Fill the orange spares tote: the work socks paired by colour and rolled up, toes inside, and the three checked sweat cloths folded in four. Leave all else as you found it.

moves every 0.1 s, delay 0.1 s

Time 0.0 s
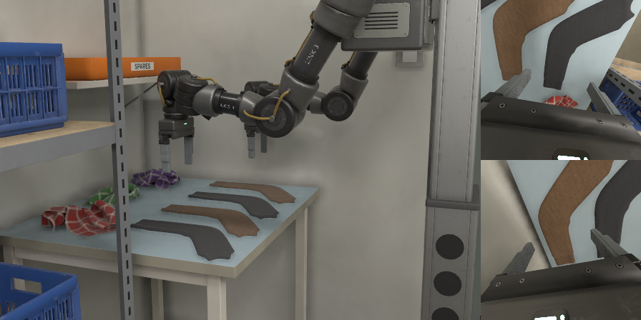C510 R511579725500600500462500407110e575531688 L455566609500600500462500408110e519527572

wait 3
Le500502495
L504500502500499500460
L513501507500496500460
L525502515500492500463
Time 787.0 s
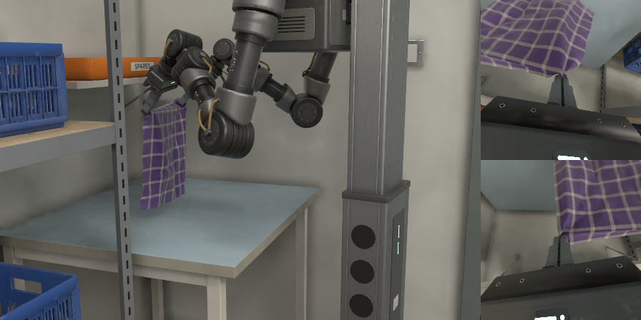C510 R449532693429570508495506400002e550537691 L432532632448579534460512409002e489539562

R516521499501503499500 L516521496499498494500
R522520497494500492500 L521519494499499495500
R525518492490498488500 L523517491499499496500
R525516492492499488500 L524516488499499495500
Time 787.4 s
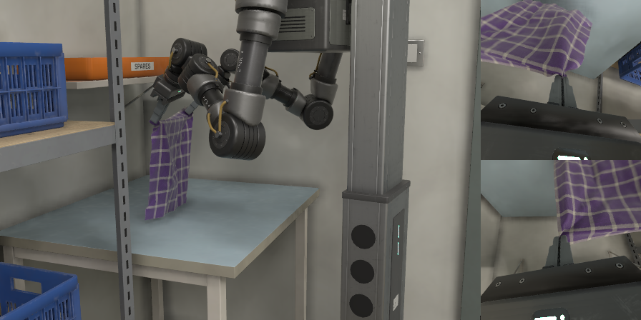C510 R456539692434575505494502400002e556539689 L439539631453582532463515408002e496539557

R524517494495500491500 L524517491498500494500
R524518498498501493500 L525518495497500493500
R524519499499501495500 L525518497497500492500
R524518497499501495500 L525518494497499492500
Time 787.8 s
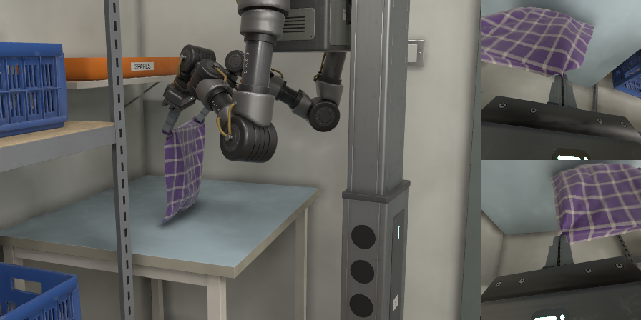C510 R465546690442581501494497400002e562540687 L448545628460587530464515408002e502540554

R523518494499501495500 L523519491499500493500
R522519493500501494500 L522520490500501495500
R522520495501502494500 L522521492502501496500
R522520497501502494500 L522521494502501496500
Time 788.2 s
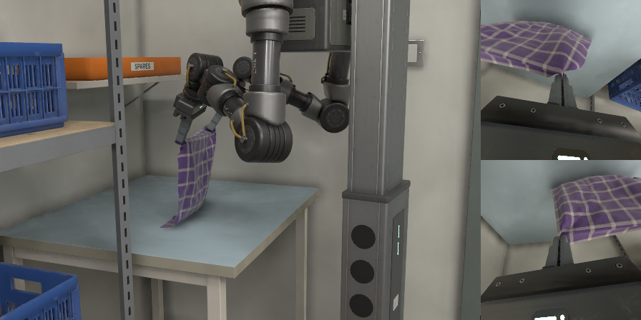C510 R474553687448585501492496400002e570541691 L457552625467589531465519408002e511539550

R522520498500502494500 L522521495502501496500
R522520496500501494500 L522520494501501496500
R522520495500501493500 L521520492499501495500
R521521494499502493500 L521521491496501494500
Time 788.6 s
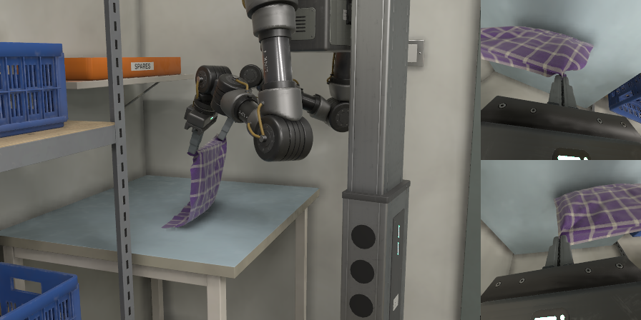C510 R482560685455589501490496401002e577540694 L465560623472590533465522409002e520538544

R521522496498502492500 L522522493493500493500
R521522497498502492500 L522521494492500493500
R518518498498501493500e510500499 L518517495493500494500
R514513498499501495500e508500502 L515514495495501495500
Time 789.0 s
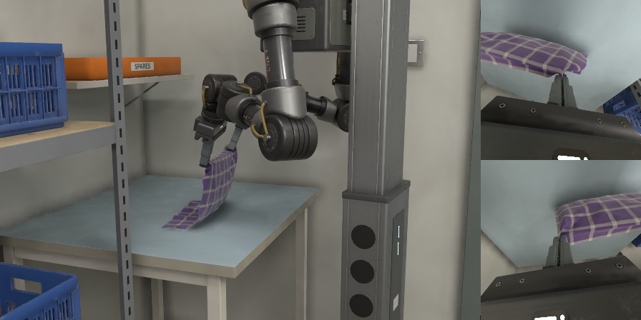C510 R490568683463593499488494401002e581541692 L473567621480595525467518407002e521537543

R510509499 L510510496497501497500
R506506501501500498500 L506506497498500498500
hold
hold
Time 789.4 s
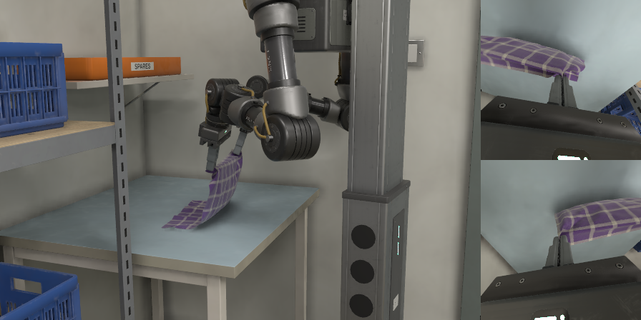C510 R493570682466594498487493401002e583541691 L476570620482596523467516407002e522537543

R500501502
hold
hold
hold
R503504501500501500500 L504504498498500499500
